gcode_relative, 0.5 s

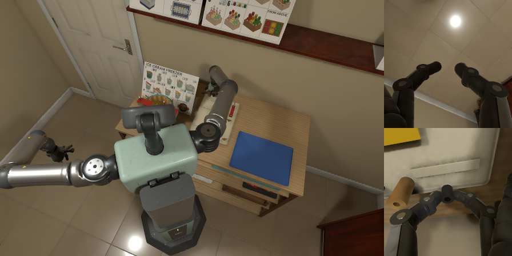R 640 -560 50, 16 -13 -98, 70 71 2, 12, tips 0 -17 145, 23 87 142, 0 13 146, -23 79 144. L 420 544 52, 1 1 -100, -99 15 -1, 19, tips 0 19 145, 23 -102 129, 0 -17 147, -23 -103 129. Base. Camera -336 11 1327, 49 -20 -85, -34 -94 3

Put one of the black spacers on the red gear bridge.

T1 G91 G1 X-72.2 Y2.2 Z82.2 A0.3 B0.0 C16.6 S0.1
T1 M100 (ring) 0.0 -1.6 0.6
T2 G91 G1 X-0.8 Y-0.5 Z0.7 A0.0 B0.0 C0.0 S19.1
